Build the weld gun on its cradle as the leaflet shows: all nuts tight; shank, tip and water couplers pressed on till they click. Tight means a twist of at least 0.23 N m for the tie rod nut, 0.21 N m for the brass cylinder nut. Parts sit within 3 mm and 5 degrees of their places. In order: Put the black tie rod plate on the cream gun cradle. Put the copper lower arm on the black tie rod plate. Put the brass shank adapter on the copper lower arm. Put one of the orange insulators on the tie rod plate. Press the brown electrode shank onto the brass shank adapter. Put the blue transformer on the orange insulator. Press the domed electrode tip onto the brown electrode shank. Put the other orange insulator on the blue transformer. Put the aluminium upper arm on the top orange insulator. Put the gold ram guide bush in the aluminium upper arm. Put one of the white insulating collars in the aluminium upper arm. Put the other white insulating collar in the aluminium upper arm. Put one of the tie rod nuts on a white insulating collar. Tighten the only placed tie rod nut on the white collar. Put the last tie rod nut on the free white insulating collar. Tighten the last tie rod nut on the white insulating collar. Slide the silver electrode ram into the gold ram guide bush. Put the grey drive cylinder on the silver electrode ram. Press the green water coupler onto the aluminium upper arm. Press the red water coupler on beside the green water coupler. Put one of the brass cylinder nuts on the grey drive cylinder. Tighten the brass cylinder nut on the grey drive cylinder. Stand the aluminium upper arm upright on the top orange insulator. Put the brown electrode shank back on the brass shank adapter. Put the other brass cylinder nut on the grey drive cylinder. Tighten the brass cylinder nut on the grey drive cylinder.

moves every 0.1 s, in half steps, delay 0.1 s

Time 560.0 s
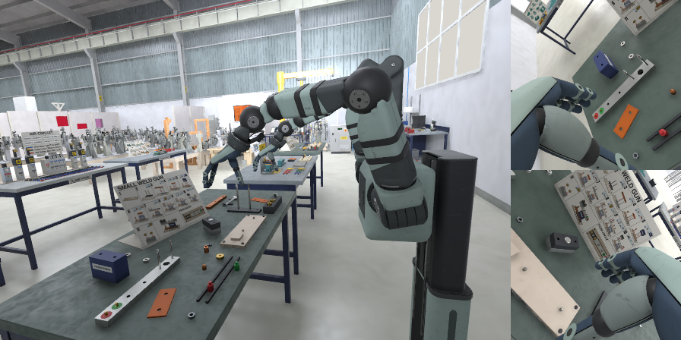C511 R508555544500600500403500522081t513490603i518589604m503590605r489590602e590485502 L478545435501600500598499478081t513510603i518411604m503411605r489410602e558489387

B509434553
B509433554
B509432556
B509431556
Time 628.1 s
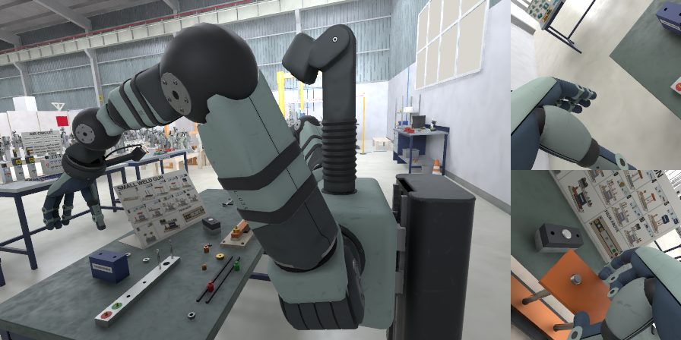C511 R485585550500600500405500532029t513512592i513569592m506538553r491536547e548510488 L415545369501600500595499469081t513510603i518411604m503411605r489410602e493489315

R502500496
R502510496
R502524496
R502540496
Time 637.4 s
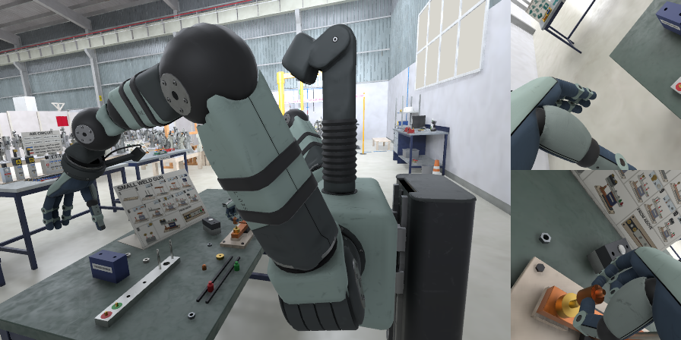C511 R474606517500600500416500554007t515525590i515551592m505538553r491536547e535505480 L415545369501600500595499469081t513510603i518411604m503411605r489410602e493489315

R504498497
hold
hold
hold
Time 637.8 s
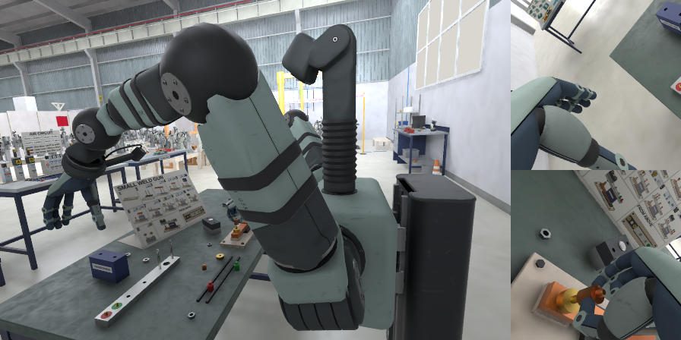C511 R475607517500600500416500555007t515525590i515551592m505538553r491536547e535505481 L415545369501600500595499469081t513510603i518411604m503411605r489410602e493489315

R498504499
R498510499
R499510497
R501510498500500500500
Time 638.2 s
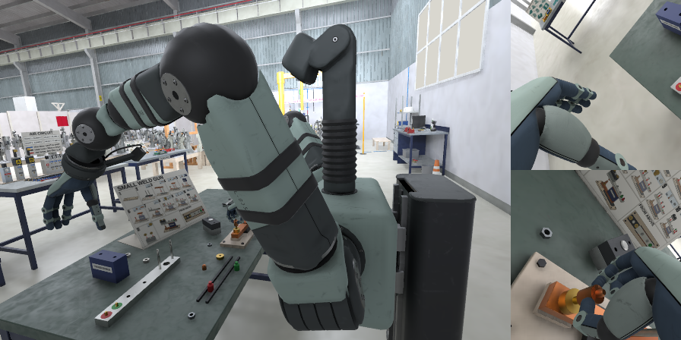C511 R474609517500600500416500555007t515525590i515551592m505538553r491536547e535506481 L415545369501600500595499469081t513510603i518411604m503411605r489410602e493489315

R501512498
R501510498
R502506496
hold
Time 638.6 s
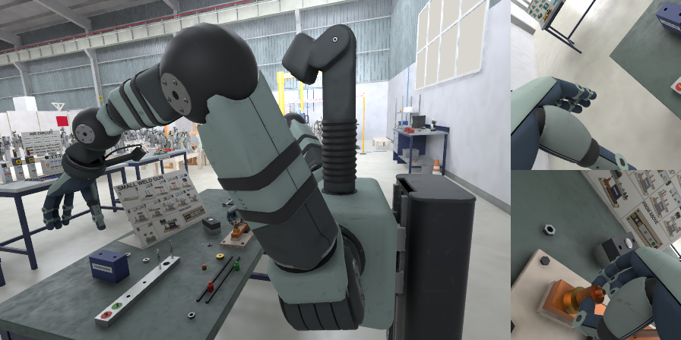C511 R474611518500600500416500555007t515525590i515551592m505538553r491536547e533507482 L415545369501600500595499469081t513510603i518411604m503411605r489410602e493489315

hold
hold
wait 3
R502496496
hold
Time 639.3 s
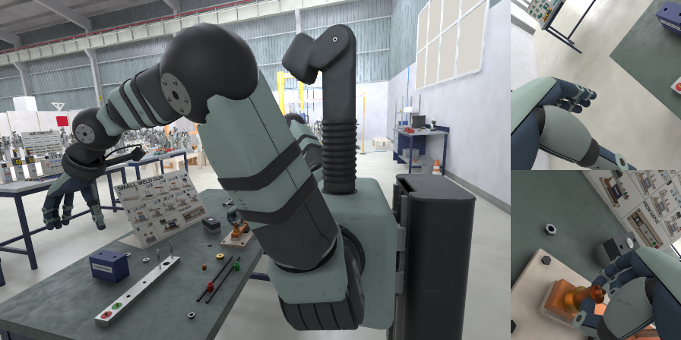C511 R474612517500600500416500555007t515525590i515551592m505538553r491536547e533507483 L415545369501600500595499469081t513510603i518411604m503411605r489410602e493489315

hold
hold
Rt501511496i503488494m500499501r500500501
Rt502518491i504482488
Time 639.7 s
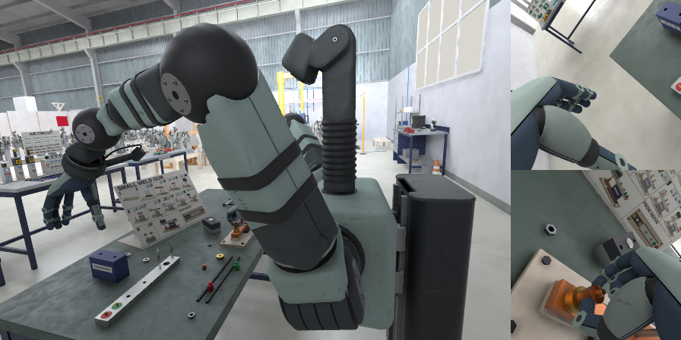C511 R474611517500600500416500555007t515525590i515551592m505538553r491536547e533507482 L415545369501600500595499469081t513510603i518411604m503411605r489410602e493489315

R502500496t503522488i504479485
Rt503523487i502478484
R501504498m500501499
R503510499i505478484r500501499
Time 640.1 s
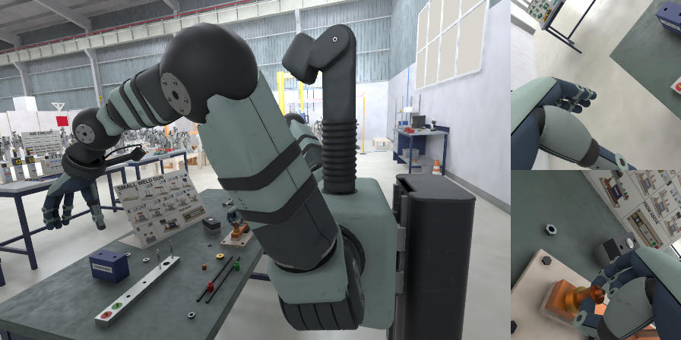C511 R474612517500600500416500555006t515525590i515551592m505537553r491536548e533507482 L415545369501600500595499469081t513510603i518411604m503411605r489410602e493489315

R504512497
R504516497
R503518499
R504520497
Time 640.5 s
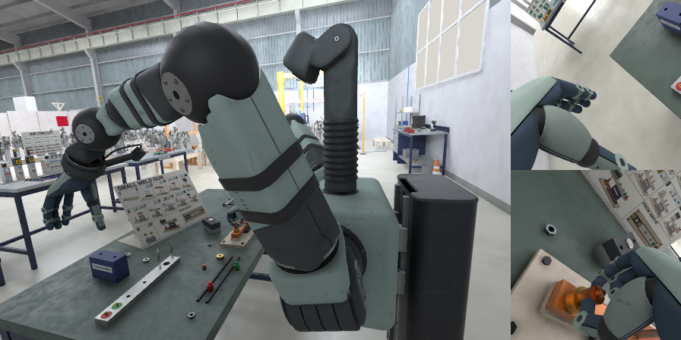C511 R474612517499600501416499555007t514525590i515551592m505538553r491536547e533508483 L415545368501600500595499469081t513510603i518411604m503411605r489410602e493489315

hold
hold
R504510497
R504502497
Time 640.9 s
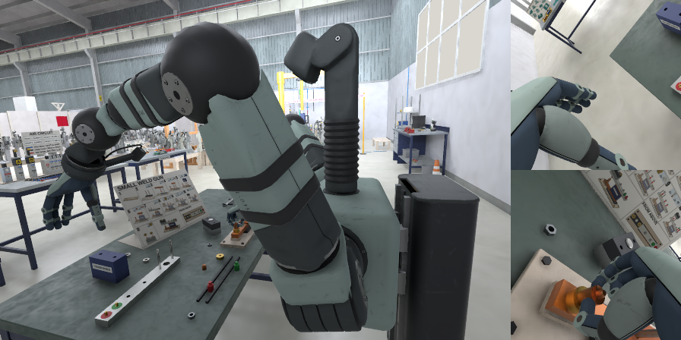C511 R474612517499600501416499555007t514525590i515551592m505538553r491537547e533508483 L415545368501600500595499469081t513510603i518411604m503411605r489410602e492489315

R504498497
R504494497e508500502
R504492497e505500503
hold
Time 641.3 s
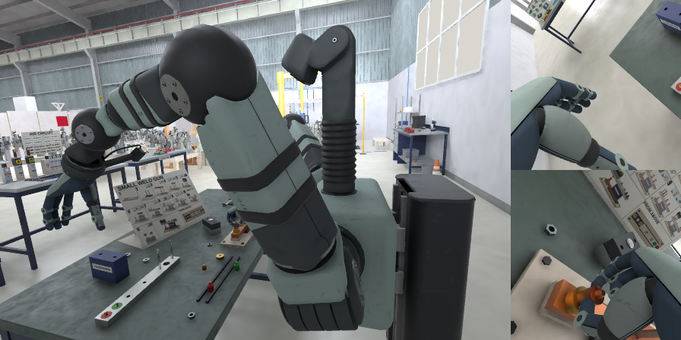C511 R474612517500600500416500555007t515525591i515551592m505538553r491537547e534508483 L415545369501600500595499469081t513510603i518411604m503411605r489410602e493489315

hold
hold
R501500498
R502502496
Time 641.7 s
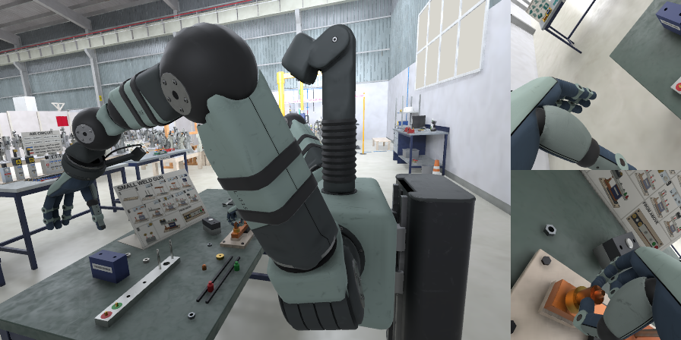C511 R474611517500600500416500555006t515525591i515551592m505538553r491537547e534507483 L415545369501600500595499469081t513510603i518411604m503411605r489410602e493489315

R502502496
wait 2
Rt502522487i505479485
Rt501512494i502489494
Rt500499500i500499500
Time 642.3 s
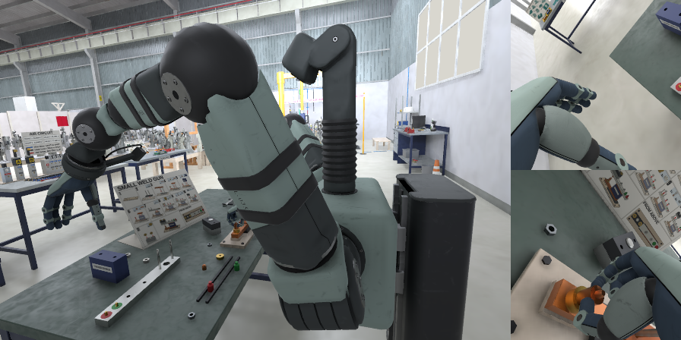C511 R474612517500600500416500555007t515525591i515551592m505538553r491537547e534508483 L415545369501600500595499469081t513510603i518411604m503411605r489410602e493489315

Ri500501500
Rt500499500
R501498498t500499500i500501500
R503492499t500498500i500501500
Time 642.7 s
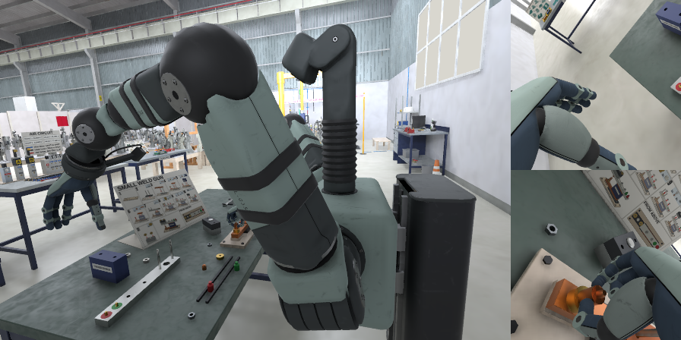C511 R474612517500600500416500555009t515524591i515553592m505538553r491537547e534508483 L415545369501600500595499469081t513510603i518411604m503411605r489410602e493489315

R503476499500500500500t499494500i499506499m500500501r500500501
R501456498i499508499m500499504r500499504
R495438488500496500500t499497499i499505499m500498506r501497505
R490428477500490500500t500501500i500501500m500499506r501498506
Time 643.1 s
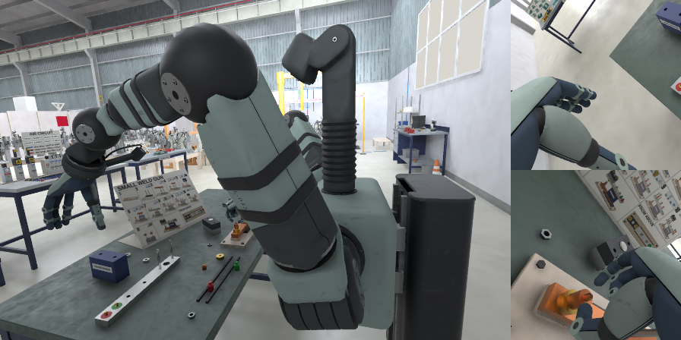C511 R474606517500600500416500554017t514519591i514559592m505537555r491536549e536505481 L415545369501600500595499469081t513510603i518411604m503411605r489410602e493489315

R480428460500482500500m500500505
R469432446500476500500t500501500m500500504r500500503
R464434439500472500500
R463434436500470500500
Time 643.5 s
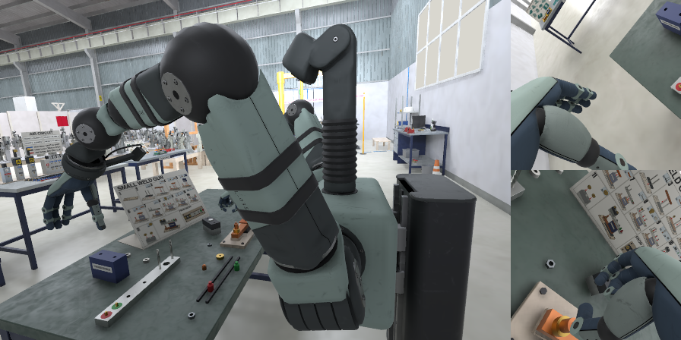C511 R468591508500600500409500542015t514520591i514559592m505536562r492534554e539497473 L415545369501600500595499469081t513510603i518411604m503411605r489410602e493489315

R461432435500470500500r500500501
R462434438500470500500
R466440440500472500500
R471446447500476500500
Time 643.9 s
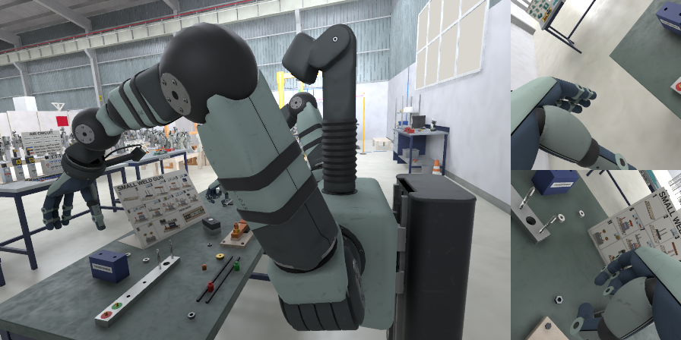C511 R460576494500600500402500520015t514520591i514559592m505536562r492534555e540492466 L415545369501600500595499469081t513510603i518411604m503411605r489410602e493489315

R483468468500486500500
R495488488
hold
hold
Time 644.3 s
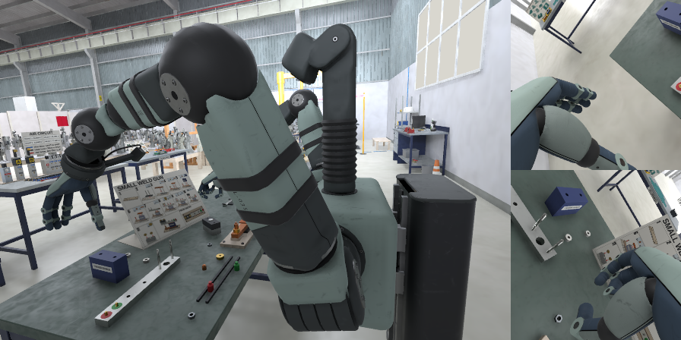C511 R456571489500600500401500511015t514520591i514559592m505536562r492534555e540490462 L415545369501600500595499469081t513510603i518411604m503411605r489410602e493489315

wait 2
Rt500500501i500501502m500500501
Rt501495507i500507508m499501510r500499504
Rt500484513i501518513m499508527r499501521
Rt501474511i502524510m498532539r498523542
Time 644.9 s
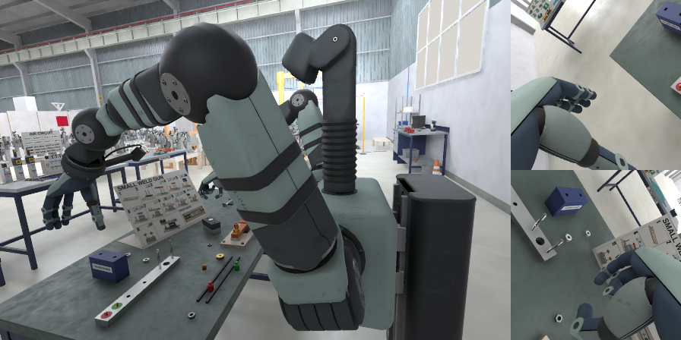C511 R456571489500600500401500512018t514519593i514562595m505536565r492534556e540490462 L415545369501600500595499469081t513510603i518411604m503411605r489410602e493489315

Rt499477505i504519503m499550530r498546541
Rt498485500i502508500m499544514r499553522
Ri502505499m500522501r500531505
Rm500508499r500516498
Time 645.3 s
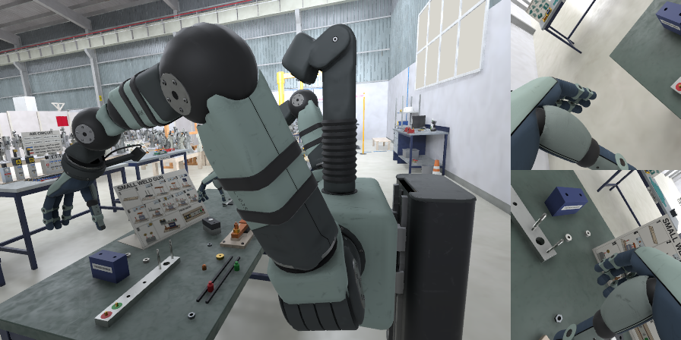C511 R456571489500600500401500512079t513492604i517586605m503581606r490574604e540490462 L415545369501600500595499469081t513510603i518411604m503411605r489410602e493489315

Rm500503500
hold
B501498501
B506492505
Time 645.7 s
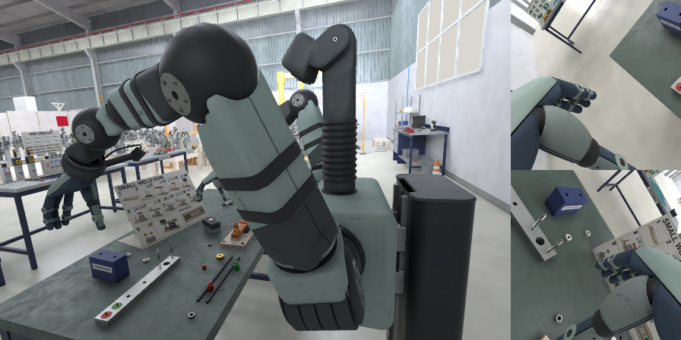C511 R456571489500600500401500512081t512490603i518589604m503589605r490589602e540490462 L415545369501600500595499469081t513510603i518411604m503411605r489410602e493489315

R502500501 B512484511
B518475517
B524468522
B530462527
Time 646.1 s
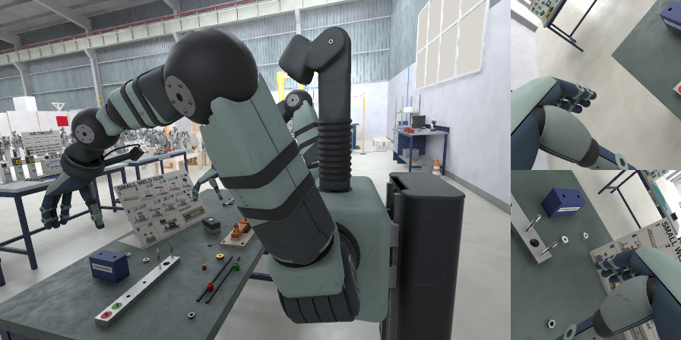C511 R450570492500600500400500509081t512490603i518589604m503590605r490590602e535491470 L413545371501600500596499472081t513510603i518411604m503411605r489410602e492489321

B534456531
B537452533
B539449535
B541448537
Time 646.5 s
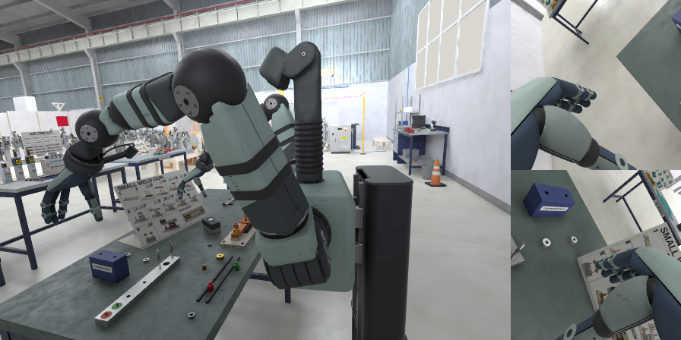C511 R432571505500600500400500499081t512490603i518589604m503590605r490590602e518491490 L405545381501600500598499481081t513510603i518411604m503411605r489410602e489489337

B541447537
B540448536
B538451534
B535455532
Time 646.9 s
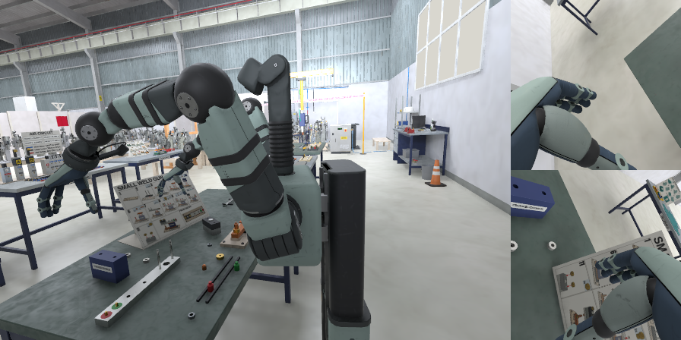C511 R407571518500600500401500488081t512490603i518589604m503590605r490590602e495490512 L395545392501600500600499492081t513510603i518411604m503411605r489410602e483489357

B531459529
B526466524
B521473518
B515480513
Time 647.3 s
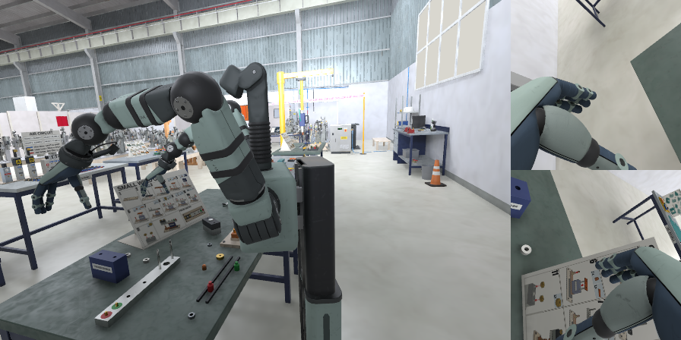C511 R387571526501600500402500480081t512490603i518589604m503590605r490590602e475490527 L386545400501600500600499501081t513510603i518411604m503411605r489410602e477489372

B508489508
hold
hold
hold
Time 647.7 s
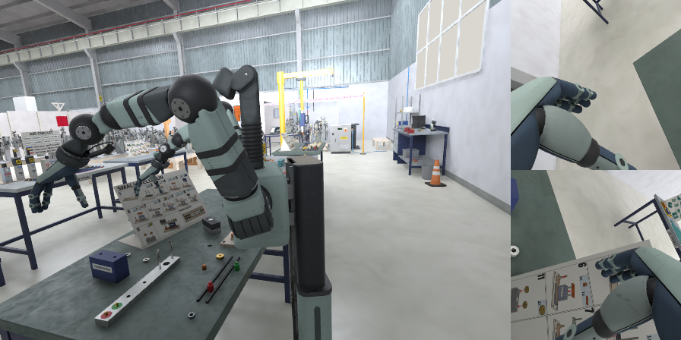C511 R381571528501600500403500477081t512490603i518589604m503590605r490590602e469490532 L383545402501600500600499504081t513510603i518411604m503411605r489410602e475489377

hold
hold
hold
hold
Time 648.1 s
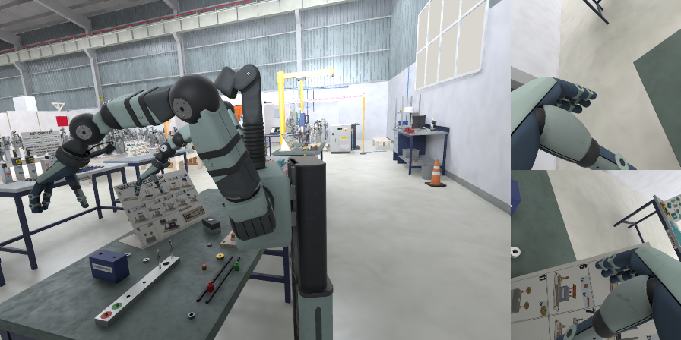C511 R381571528500600500403500477081t512490603i518589604m503590605r490590602e469490532 L384545401501600500600499504081t513510603i518411604m503411605r489410602e475489377

hold
hold
hold
R494514468500486500500t500502501i500497501m500497500r500497500
